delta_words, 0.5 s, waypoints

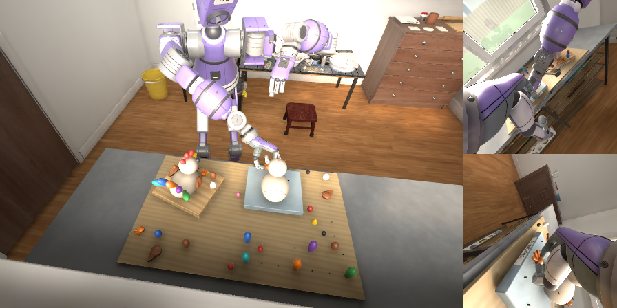R 140 680 574, 9 81 -58, 100 -8 4, 6, tips 17 30 107, 18 59 108, 6 44 68, -10 42 60. L 172 502 821, 0 100 0, 42 0 91, 26, tips 17 -18 106, 16 -75 108, 6 -43 74, -10 -40 66. Base. Camera 728, 0 72 70, 100 0 0

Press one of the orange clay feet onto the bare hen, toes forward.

R right 2 down 2 near 10 tipnear 1 ccw 2 tipright 1 close 3t500501499i500497499m500500501r500500500 L up 1 near 1 tipaway 0 open 1t500501500i500499500m500500500r500500499
